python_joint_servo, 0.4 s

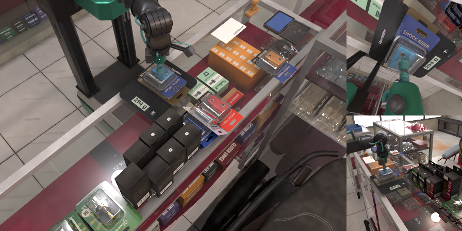R joints 23 101 45 72 0 -101 110, 589 -231 77, 1 0 -100, 73 -69 0, 40. Torso joints 672. Camera 1061 -657 820, -37 38 -85, 72 69 -1
arm.servo_j([0.406, 1.769, 0.045, 0.072, 0.002, -1.763, 1.920])
arm.gripper.move(0.040)
torso.move(0.672)

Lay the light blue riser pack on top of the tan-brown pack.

arm.servo_j([0.405, 1.860, 0.027, 0.054, 0.002, -1.615, 1.921])
